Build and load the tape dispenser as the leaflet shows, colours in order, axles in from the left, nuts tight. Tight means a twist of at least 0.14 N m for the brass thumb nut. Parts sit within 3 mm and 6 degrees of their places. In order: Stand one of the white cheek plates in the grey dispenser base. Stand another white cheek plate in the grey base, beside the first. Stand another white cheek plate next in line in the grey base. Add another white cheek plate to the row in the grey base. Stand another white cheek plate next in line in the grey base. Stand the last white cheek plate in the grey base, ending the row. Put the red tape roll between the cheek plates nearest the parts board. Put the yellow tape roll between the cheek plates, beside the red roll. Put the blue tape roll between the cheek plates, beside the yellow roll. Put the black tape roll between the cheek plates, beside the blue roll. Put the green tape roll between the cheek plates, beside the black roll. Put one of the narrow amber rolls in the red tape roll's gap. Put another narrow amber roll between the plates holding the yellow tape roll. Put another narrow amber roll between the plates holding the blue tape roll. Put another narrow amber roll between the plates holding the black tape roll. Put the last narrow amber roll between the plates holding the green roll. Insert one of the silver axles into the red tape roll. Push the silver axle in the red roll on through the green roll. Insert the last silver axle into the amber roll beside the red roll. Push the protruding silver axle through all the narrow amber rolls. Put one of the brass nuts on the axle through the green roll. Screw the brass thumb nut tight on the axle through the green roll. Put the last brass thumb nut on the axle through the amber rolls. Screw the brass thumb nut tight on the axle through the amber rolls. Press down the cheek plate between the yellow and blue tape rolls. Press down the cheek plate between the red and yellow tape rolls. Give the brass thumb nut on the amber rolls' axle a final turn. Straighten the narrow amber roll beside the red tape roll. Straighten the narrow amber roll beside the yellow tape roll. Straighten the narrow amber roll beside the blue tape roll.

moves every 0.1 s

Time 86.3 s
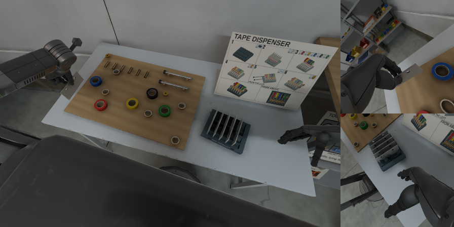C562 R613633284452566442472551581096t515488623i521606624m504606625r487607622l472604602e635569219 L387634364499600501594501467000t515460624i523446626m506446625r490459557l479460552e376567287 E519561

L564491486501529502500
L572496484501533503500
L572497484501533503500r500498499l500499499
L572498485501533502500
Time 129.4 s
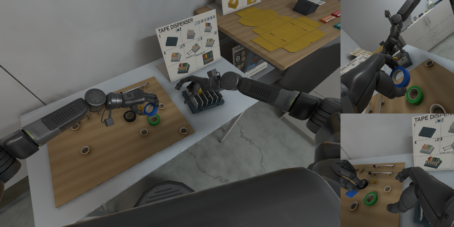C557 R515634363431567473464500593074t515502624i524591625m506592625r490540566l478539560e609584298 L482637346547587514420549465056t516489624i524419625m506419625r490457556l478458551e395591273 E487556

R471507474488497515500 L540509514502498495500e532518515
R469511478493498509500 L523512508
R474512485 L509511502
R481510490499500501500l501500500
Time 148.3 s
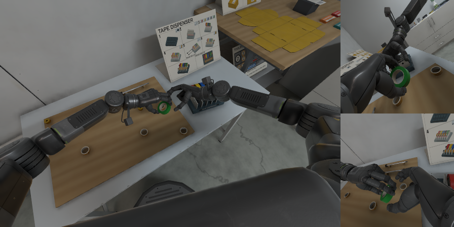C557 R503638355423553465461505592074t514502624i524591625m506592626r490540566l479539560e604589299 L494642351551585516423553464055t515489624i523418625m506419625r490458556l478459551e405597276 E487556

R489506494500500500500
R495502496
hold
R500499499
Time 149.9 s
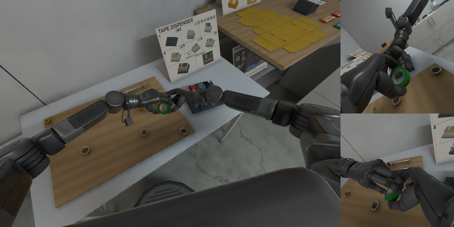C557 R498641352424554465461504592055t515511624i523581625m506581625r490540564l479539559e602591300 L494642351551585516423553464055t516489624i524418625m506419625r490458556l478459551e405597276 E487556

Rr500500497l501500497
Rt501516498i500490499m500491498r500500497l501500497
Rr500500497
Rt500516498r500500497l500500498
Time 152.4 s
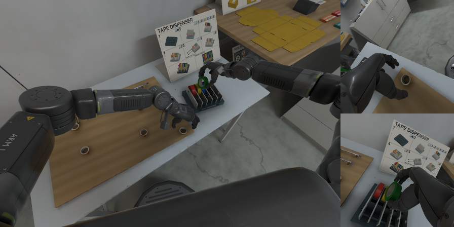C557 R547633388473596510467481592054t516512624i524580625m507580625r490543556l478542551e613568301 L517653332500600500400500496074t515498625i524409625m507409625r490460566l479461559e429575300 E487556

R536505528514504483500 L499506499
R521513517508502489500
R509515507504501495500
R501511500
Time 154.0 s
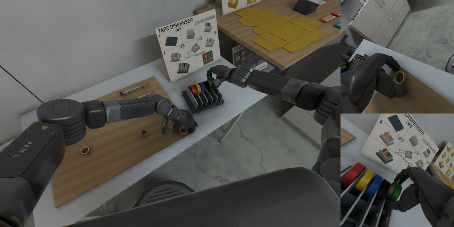C557 R559647397492597524467475591053t516512624i524580625m507580625r490543556l478542551e609576302 L518664332500600500400500496056t515491625i524420625m507419625r490460566l479461559e433583297 E487556

R499514499 Li500505500m500505500
R500507499 Lt500496500i500505500m500505500
Lt500495500i500505500m500505500
Li500506500m500505500
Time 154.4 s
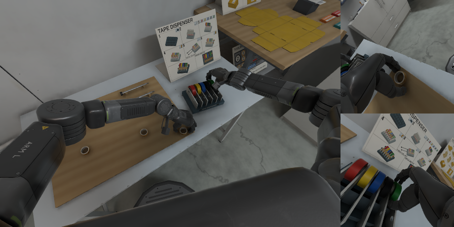C557 R559650397492597524467475591054t516512624i524580625m507580625r490543556l478542551e608578302 L518664332500600500400500496049t515488625i524423626m507425625r490460566l479461559e433583297 E487556

R499499499 Lt500495500m500505500
Lt500495500i500506500m500505500
Lt500495500i499506500m500505500
Lt500495500i499506500m500505500
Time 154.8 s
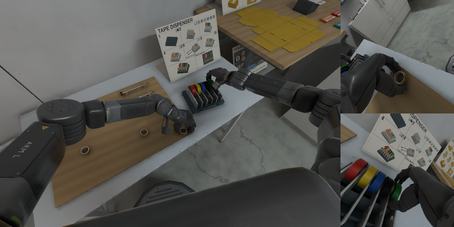C557 R559651397492597524467475591054t516512624i524580625m507580625r490543556l478542551e608579302 L518663332501600500400500496039t515484625i524427626m507432625r490460566l479461559e433583297 E487556

Lt500494500i499507500m500505500
Lt500494500i500508499m500505500
Lt500499500i500508499m499500500
Li500508500
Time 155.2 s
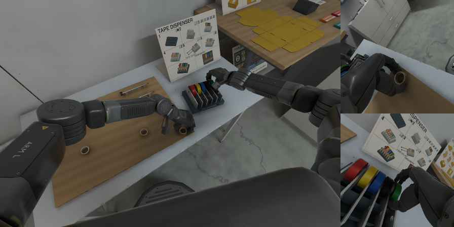C557 R559651397492597524467475591054t516512624i524580625m507580625r490543556l478542551e608579302 L518663332500600500400500496033t515481625i524433626m506434626r490460566l479461559e433583297 E487556

Lt500494499i499503499m500503499
Lt501487497i499505498m500506498r500500498l500500498
Lt501480496i499507497m500508497r500500497
Ll501500497
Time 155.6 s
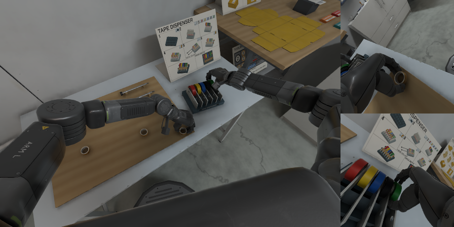C557 R559651397492597524467475591054t516512624i524580625m507580625r490543556l478542551e608579302 L518664332500600500400500496030t515480624i524434625m506435625r490460564l479461558e433583297 E487556

Rt500513499i499493500m499494499 L499500498i499509498r500500497
R500500499t500504500i500498500m500498500 L499494498t501483497r500500497l501500498
R500501499t500499500i500501500m500501500 L498485499l500500498
Rt500499500i500501500 L495471502500499498500r500500497l500500498e488481506
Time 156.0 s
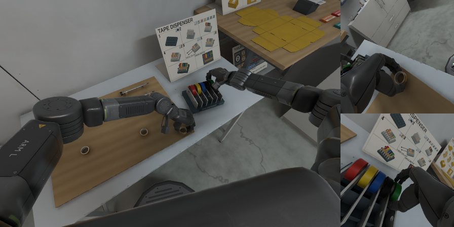C557 R559651397492597524467475591057t516510624i524581625m506581625r490543556l478542551e608579302 L517660332500600500400500496030t515480624i524434626m506435625r490460561l479460555e432581298 E487556

Rt500499500i500502500m500502500 L489463505501497495500e477478504
Rt500498500i500502500m500502500 L475462513502491487500t502483496m500508497r500499497l500499498e457490492
R499498499t500495500i500506500m500506500r500499501l500499501 L461465521502486479500e443510476
R498493499t500492500i500510500m500511500r500499502 L449469526503483473500e438527461
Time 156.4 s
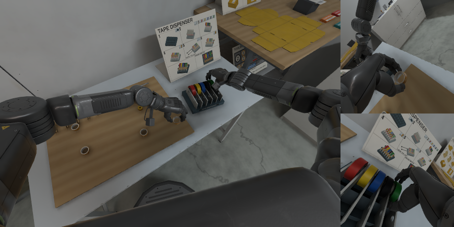C557 R558651397492597524467475591065t516506624i524586625m506586625r490543556l478541551e608579302 L507645339521598504404522482030t515480624i524434626m507435625r490459558l479460553e415577295 E487556

R498485498t500494500i499508500m500509500r500498506l501498505 L447473527504482471500r500499498l500499498e449538453
R496472495499499503500i499503500m500504500r500499504l501499504 L456483525503484475500
R491465491496499507500t499500500m500499500r500498506 L472495521502488481500
R479471481490498514500r500499505l501499503 L489506513502493489500r499498499
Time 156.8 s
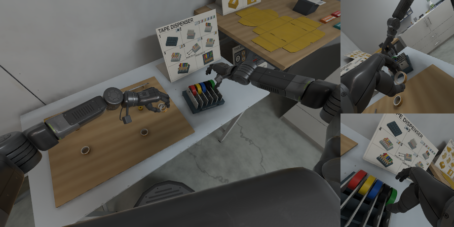C557 R556640394486597520468476591075t515502624i523592625m506592626r490540563l479540556e612573301 L493639350549586515422551465030t515480624i524434626m507435625r490458556l478459551e402592279 E487556

R466484471484496521500 L500511506
R457492466482496525500l500499502e502498499 L504508502500499499500
R456496465481496527500r500500501l500500502e499516494 L501503500
R453500462480495529500e496528492
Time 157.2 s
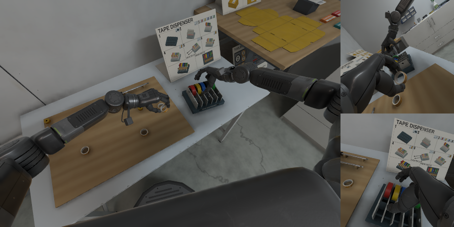C557 R538637380452587494468489594074t515502624i523591625m506591626r490540566l479539559e613572300 L494642351551585516423553464030t515480624i524434626m507435625r490457556l478459551e404597277 E487556

R451500461480495530500
R449501460479495531500
R449501459478495532500
R458501466482496526500
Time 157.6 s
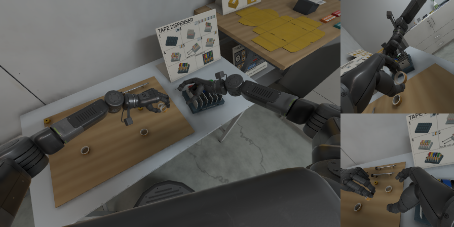C557 R516637363422553468464502593074t515502624i523591625m506591626r490540566l479539559e608587296 L494641351551585516423553464030t515480624i524434626m507435625r490457556l478459551e404597277 E487556

R469500474487497519500
R482499486492499511500
R492500493496499505500
hold
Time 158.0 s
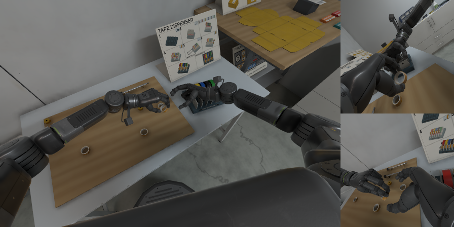C557 R509636358416539462461506592074t515502624i523591625m506591626r490540566l479539559e604595294 L494641351551585516423553464030t515480624i524434626m507435625r490457556l478459551e404597277 E487556

hold
Lt503483496
Rt500498500i499503500m499493498
Rt500494500i496507500m498473489
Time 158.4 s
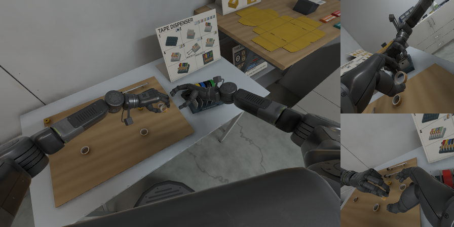C557 R509636358416539462461506592074t515501624i523593625m506587624r490540566l479539559e604595294 L494641351551585516423553464030t517480624i524433626m507435625r490457556l478459551e404597277 E487556

Rt500489499i493511499m499460471
Rt500488498i493511498m501463460
Rm502480462
Rm501493478
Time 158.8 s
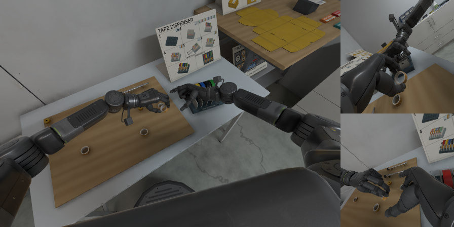C557 R509636358416539462461506592071t514489623i515606624m506544579r490540566l479539559e604595294 L494641351551585516423553464030t517480624i524433626m507435625r490457556l478459551e404597277 E487556

Rt501498500 Lt500483496
Rm500500497
Rm500500499
hold
hold
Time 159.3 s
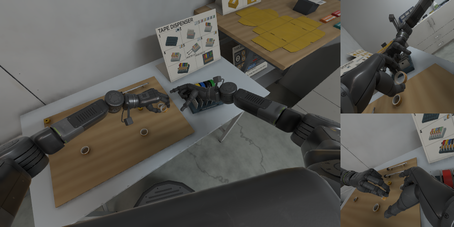C557 R509636358416539462461506592072t515487623i515606623m506544574r490540566l479539559e604595294 L494641351551585516423553464030t516480624i524434626m507435625r490457556l478459551e404597277 E487556

R498500498t500505501i500490502
R495501497t500510502i500484502
R492502496t500512501i500484501
R490502495t500513500i500488500
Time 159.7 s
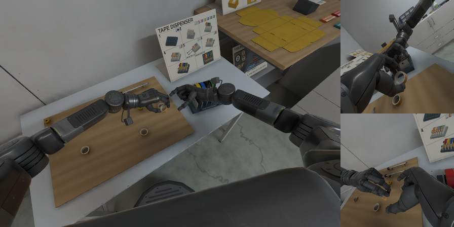C557 R507637357416539462461506592053t515499625i515589625m506544574r490540566l479539559e603596294 L494641351551585516423553464030t516480624i524434626m507435625r490457556l478459551e404597277 E487556

R490503494t500511500i500488500
R490504494t500511500i500489500
R489504494t500512500i500495500
R489503495t500501500i500499500
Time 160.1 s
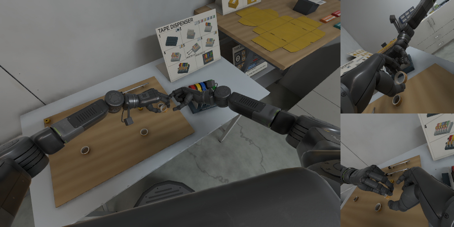C557 R503639355416539462461506592033t515513625i515578625m506544574r490540566l479539559e602598294 L494641351551585516423553464030t516480624i524434626m507435625r490457556l478459551e404597277 E487556

R489503495t500505499i501493499m500500499r500500499l500500499e496501502
R490503495t500502500i500498500m501500500r499500500l500500501e497501502
R492502495t500504500m501500500e497501501
R495501496t500502500i500499500m500500501l500500501
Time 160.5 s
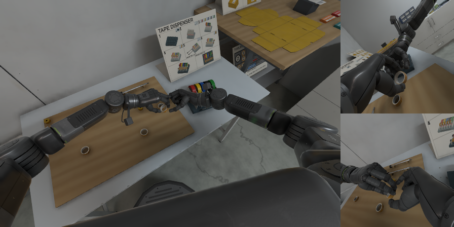C557 R500641353416539462461506592030t515515624i515576625m507544574r489540566l479539560e600599295 L494641351551585516423553464030t516480624i524434626m507435625r490457556l478459551e404597277 E487556

R497500498t500508499i500492499m499500498r500500498l500501498
Rt500501500i500501500m499500500r501500500l501500500
R499499499
Rm500500501r500500501
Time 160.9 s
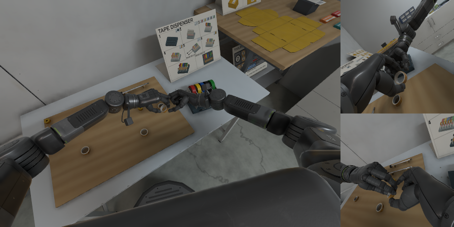C557 R499641353416539462461506592027t515517624i515576625m506543574r490540566l479539560e600599295 L494642351551585516423553464030t516480624i524434626m507435625r490457556l478459551e405597277 E487556

Rt500502500i500497500
R497500497t500505500
R494502495500501501500t500505500i500496500
R492504493t500505500i500496500
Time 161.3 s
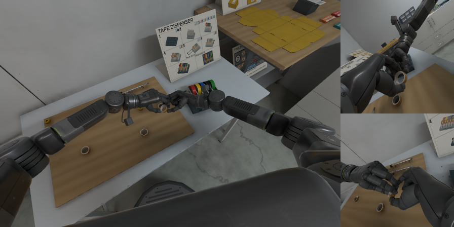C557 R498642352415538462462506592021t515521624i516572625m506543574r490540566l479539560e599600294 L494642351551585516423553464030t516480624i524434626m507435625r490457556l478459551e405597277 E487556

R493503494t500504500i500496500
R496502496t500499500i500496500
R498501497499500500500t500502500i500497500
Rt500509498i500491498m500500498r500500498l500501498
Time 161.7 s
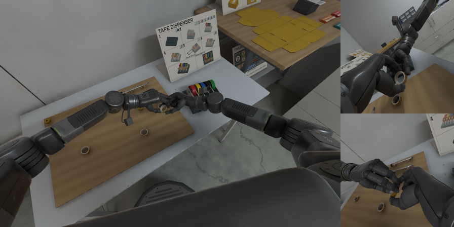C557 R496643351415538462462506592020t515522624i515571626m506543574r490540566l479539560e598601294 L494642351551585516423553464030t516480624i524434626m507435625r490457556l478459551e405597277 E487556

Rt501515496i501486496m500500497r500500497l500500497
Rt501515496i502484496m500500497
Rt501516497i502484496m500500497r500500497l501500497
Rm500500497r500500497
Rt501515497m500500497l501501498
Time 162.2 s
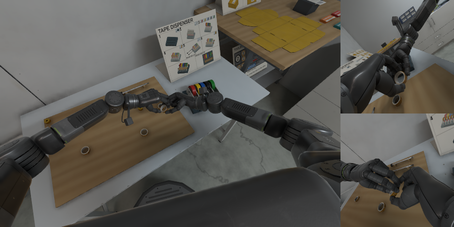C557 R496643351415537462462506592018t515524624i515570625m506544569r490540562l479539556e598601294 L494642351551585516423553464030t516480624i524434626m507435625r490457556l478459551e405597277 E487556

Rm500500497r500500497l500500498 Lt501487498i498507498m499506498
L499498499t500496499i499502499m500502499
Rm500500497r500501497l500500498 Lt500501500i500499500m500499500
Lt500501500
Rm500500497r500501498l500501498 L499498499t500501500i500498500m500498500
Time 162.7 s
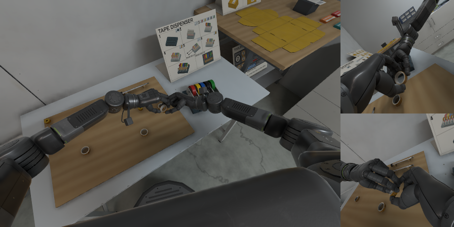C557 R496643351415537462462506592018t515524624i515570625m506544565r490541558l479540553e598601294 L494641351551585516423553464034t516482624i524432626m507434625r490457556l478459551e404597277 E487556

Lt500502500i500498500m500497500
Lt500505500i500493500m500493500r500501501l500501501
Rt500515496m500502499r500501499l500501499 Lt500510500i500487500m500486500r500501502l501502503
L499498499t499509500i500487500m500486500r500502506l501502505
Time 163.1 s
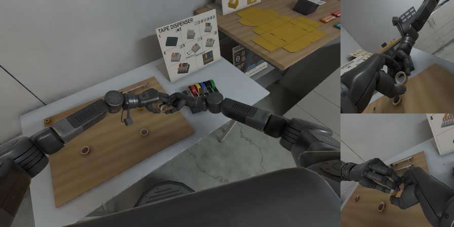C557 R496643351415538462462506592018t515524624i515570625m506544563r490541557l478541551e598601294 L494641351551585516423553464046t516487624i524425626m507426625r490458557l478460552e404597277 E487556

L496493498t499504500r500501504
R501498500r499502499l500501500 L492487496t499499500r501503504
R509494504502500497500 L484482491500501503500t500498500r500501505l500500502
R519489510505500492500 L478483486499503507500i499500500
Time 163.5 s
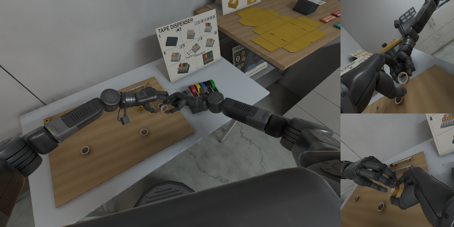C557 R498643351416539463462506592019t514524624i515570625m506546563r490543556l478542551e599600294 L491637349549586516422552465058t515490624i524417626m507417625r490461563l479461556e400593276 E487556

R533483519509499483500 L473494478497506516500l500500502e473460505
R544479525513498475500 L470510470494509524500
R549478527517499470500 L468519466493510528500r500500501l501500502
R546480524518500469500e519439513 L470523467494509528500
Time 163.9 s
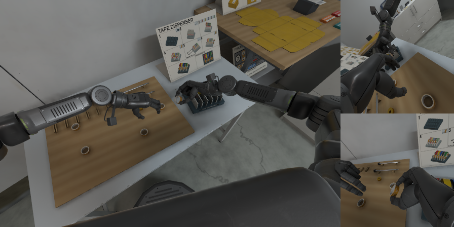C557 R515637361434569471462502592019t514524624i515570625m506546563r490543556l478542551e609579301 L478640338523597506407524472058t515490624i523417626m507417625r490460566l478461558e391577278 E487556

R537484518518502474500e513450508 L478523476496507521500
R528489512517503480500 L487523486497504512500
R522494507517503483500 L492522491498503507500
R523497508518504482500 L495520494499502504500
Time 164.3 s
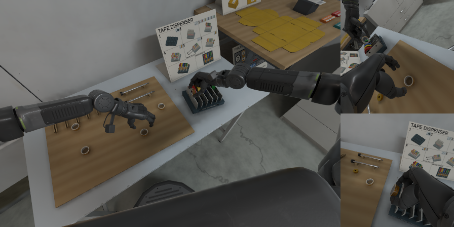C557 R530633368459591493464491593019t514524624i515570625m506546563r490543556l478542551e615565301 L470650331501600500402502478058t515490624i523417626m507417625r490460566l479461559e391573281 E487556

R524501508519504482500 L498517497e505506502
R518511506514503486500 L500511499
R508521503508502493500
R501524501
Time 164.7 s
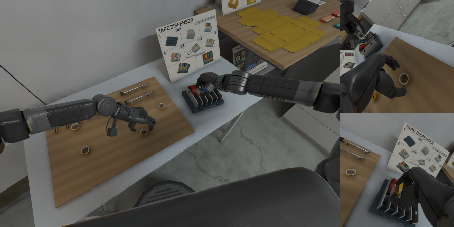C557 R538638372477597513466480592019t514524624i515570625m506546563r490543556l478542551e616570298 L470655330500600500402500479058t515490624i523417626m507417625r490460566l479461559e392575281 E487556

R500518499
R499509499 L499499499
hold
hold
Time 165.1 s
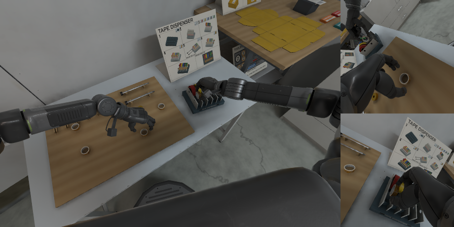C557 R538643372477596514466479592019t514524624i515570625m506546563r490543556l478542551e615573298 L470655330500600500402500479058t515490624i523417626m507417625r490460566l479461559e392574281 E487556

hold
R500501499 L500509499t500495500i500504500m500504500
R501503499500501500500 L501518500m500505500
R500505499 L501520499t500495500i500504500m500505500
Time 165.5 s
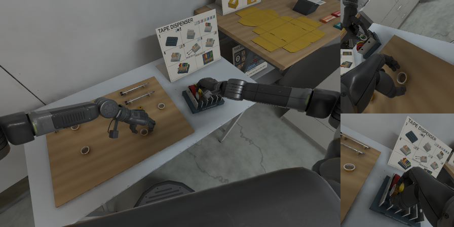C557 R538645372477596514467479592019t514524624i515570625m506546563r490543556l478542551e615573298 L470660330500600500402500479050t515486624i523420626m507421625r490460566l479461559e394577281 E487556

R500507499 L501515499t500496500i500505500m500505500
R499512499 L500509499t500496500i500505500m500505500
R499517499 L499504499t500496500i500506500m500505500
R499515499 L499501499500499500500t500496500i500506500m500505500
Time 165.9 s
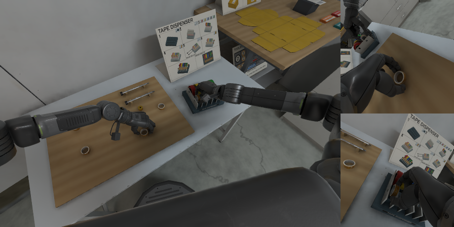C557 R538651372477596514467479592019t514524624i515570625m506546563r490543556l478542551e613577298 L470664330500600500402500479041t515482624i523425626m506427625r490460566l479461559e395580281 E487556

R500510499 Lt500496500i500506500m500505500
Lt500496500i500506500m500505500
Lt500496500i500507499m500505500
Lt499500500i500507499m499500500
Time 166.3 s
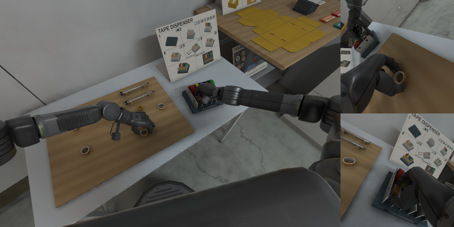C557 R538652372477596514467479592019t514524624i515570625m506546563r490543556l478542551e612578297 L470664331500600500402500478033t515480625i524431626m506431626r490460566l479461559e395580281 E487556

Lt500499500i500502500m500501500
R499499499 Lt500493499i499503499m500503499r500500499
Lt501486497i499506498m500506498r500500497l500500498
Lt501482496i499508498m500508497
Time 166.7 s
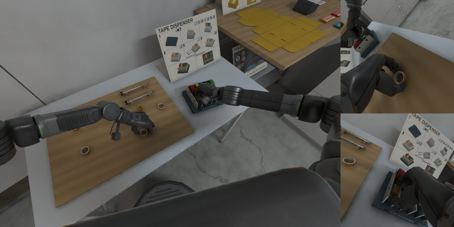C557 R538653372477596514467479592019t514524624i515570625m506546563r490543556l478542551e612578298 L470664330500600500402500478032t515479624i524432625m506432625r490460565l479461558e395580281 E487556

L499501499r500500497l501500497
Li499509498r500500497
Lr500500497l501499498
Rt501512498i502488498 L500500499r500500497l500500498
Rt501504499i501496499 L500494499
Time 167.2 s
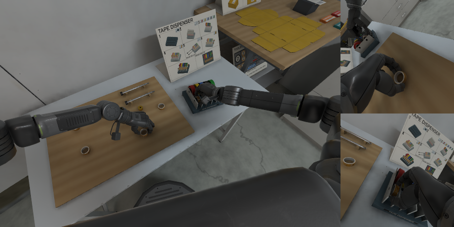C557 R538653372477596514467479592020t514523624i515570625m506546563r490543556l478542551e612579298 L470664331500600500402500478031t515478624i524432625m506432625r490460560l479460555e395580281 E487556

R499500499t500499500i500501500 L500486499t502483496i499508498r500499497l500500498
Rt500499500 L501473501501500498500t502488498i499506499m500505499l500499498e493484502
Rt500498500i500502500 L504464504501499495500r500499498l500499498
Rt500498500i500502500 L513462513503496488500r500499498l500499498
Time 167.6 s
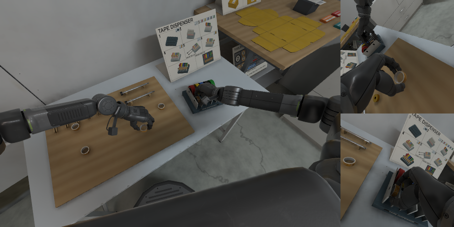C557 R538653372477596514467479592023t514521624i515573625m506546563r490543556l478542551e612579297 L472652332505600501403505477031t516478624i524432626m507432625r490459558l478460552e393575281 E487556

R500498499t500495500i500505500m500499502r500499501l500499501 L523464523504493480500
R500493499i500504500m500498506r500499502l501498504 L529468530505491474500i499507498r500499499l500499499
R499486499m500498507r500498506l500499503 L533471533506490471500t501486497i499508498m499506498r499499499
R499474499499500501500m500499507r500499504l501498505 L531483529506491475500t501484497i499509498m499507498r499498499
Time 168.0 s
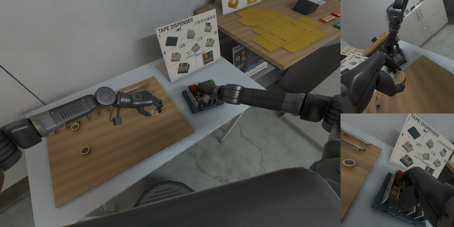C557 R538649371477596513467479592028t514517624i515577625m506543569r490541560l478541554e613577297 L486639345540591511415541467031t516478624i524432625m506432625r490458556l478459551e395585278 E487556

R497465498496500502500t501500500m500500506r500499507l500500503 L527495522505493481500t501483496m499507497
R491467495490499505500r500499505l500500503 L520505513503496489500
R484476491483498509500l501500502 L512509506
R479486489479498514500l501500502 L506507502t501487497m501505499
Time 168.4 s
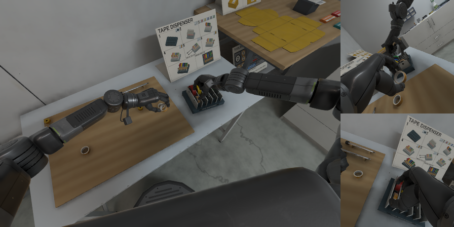C557 R533638369468595496467492594028t515517624i515577625m506543574r490540565l478540558e614568300 L493641351551585516423553464030t516478624i524431626m505433625r490457556l478458551e404596277 E487556

R477494488479498517500r500500501e492496510 Lt501489498i498508498m501503499
R475498487481498521500l500500501e493513503
R472499486483498526500l500499501e494533493 Lm500504499
R471501485485499530500e492546487 Li499507498
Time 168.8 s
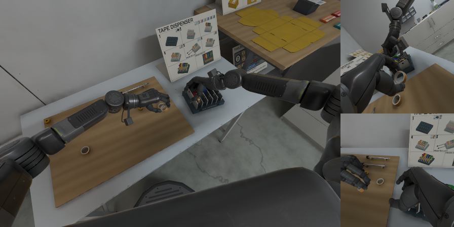C557 R521637363440575472464506593028t515517624i515577625m506543574r490540566l478539559e612573301 L494642351551585516423553464031t516478624i524431626m506432625r490457556l478458551e405597277 E487556

R471502485487499532500
R471503486489500529500
R470504486491500524500
R470506486494500516500
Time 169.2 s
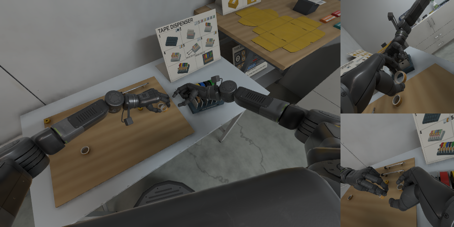C557 R508637357418543463461505592028t515517624i515577625m506543574r490540566l478539560e605592295 L494641351551585516423553464031t516478624i524431625m506432625r490457556l478458551e405597277 E487556

R471509486497500508500
R476509488
R483507491
R490503495
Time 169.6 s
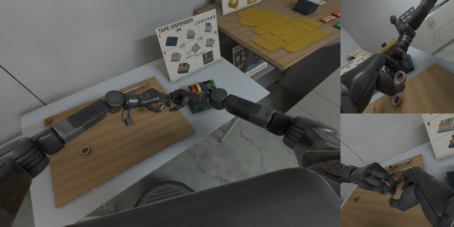C557 R500641353416539462461505592028t515517624i515577625m506543574r490540566l478539560e600599294 L494641351551585516423553464031t516478624i524431625m506432625r490457556l478458551e405597277 E487556

R496500497
R499499498500500500500
hold
hold
R496501497499501500500t500505500i500495500
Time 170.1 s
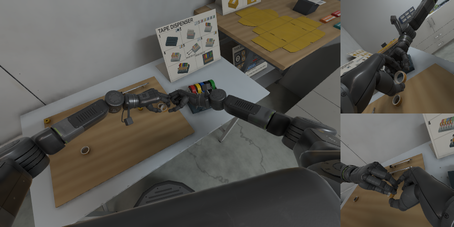C557 R499641353416539462461505592028t515517624i515577625m506543574r490540566l478539560e600599294 L494641351551585516423553464031t516478624i524431625m506432625r490457556l478458551e405597277 E487556

R492504494497502500500
R491505493497501501500i500495500
Rt500504500i500495500
R499500499499500500500i500495500
